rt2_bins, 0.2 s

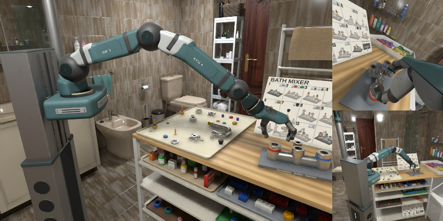R 816 -200 995, 28 18 -94, 80 -59 12, 58, tips 15 10 124, 24 84 125, 7 83 125. Base. Camera 362 -923 1359, 6 95 -31, 100 -7 -4

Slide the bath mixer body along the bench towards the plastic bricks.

0 129 131 127 114 142 146 102 128 128 128 128 128 128 128 128 128 128 128 128
